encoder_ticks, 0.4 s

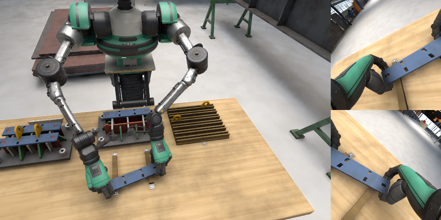R joints 70 26 -90 54 72 -35 21, 651 -137 30, -2 10 -99, 97 26 0, 42, tips 15 17 124, 24 74 125, 6 74 125, -9 40 61, -21 40 54. L joints 79 20 -108 72 44 -54 93, 600 61 30, 3 -10 -99, -97 -25 0, 42, tips 15 -17 124, 24 -74 126, 6 -75 125, -10 -40 60, -21 -40 54. Torso joints 374. Base. Camera 1045 -17 794, -71 17 -68, 19 98 4
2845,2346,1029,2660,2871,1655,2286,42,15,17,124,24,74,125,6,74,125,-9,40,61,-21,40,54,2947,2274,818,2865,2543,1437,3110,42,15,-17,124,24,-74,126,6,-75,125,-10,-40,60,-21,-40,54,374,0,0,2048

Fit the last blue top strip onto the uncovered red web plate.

2929,2411,1043,2784,2869,1556,2336,28,16,36,121,23,64,123,6,64,122,-10,41,58,-21,40,52,3046,2323,846,2968,2622,1358,3069,28,16,-36,120,23,-66,124,6,-66,123,-10,-40,57,-21,-41,51,374,0,0,2048
